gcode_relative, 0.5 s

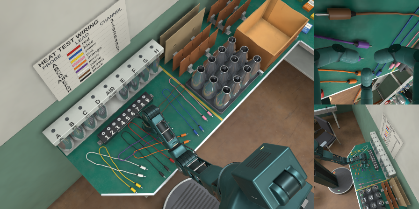R 486 -163 46, -18 -52 -84, -28 -79 55, 26, tips 0 -21 136, 18 11 136, -18 11 136. Base. Camera 190 252 1505, 24 -30 -92, -77 -64 1

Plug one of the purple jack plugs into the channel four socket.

G91 G1 X-1.0 Y-1.5 Z-3.6 A0.0 B0.0 C0.0 S23.9
M100 (thumb) 0.0 4.6 7.3
